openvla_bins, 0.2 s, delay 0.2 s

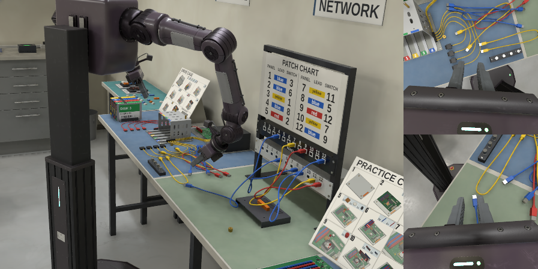R -23 107 1858, -63 54 56, 51 -25 82, 23. L -253 -180 2158, 39 87 31, 4 32 -95, 23. Base. Camera 805, 4 -95 -31

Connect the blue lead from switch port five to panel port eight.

125 141 134 127 125 128 53 128 128 128 128 128 128 53 128 128 128
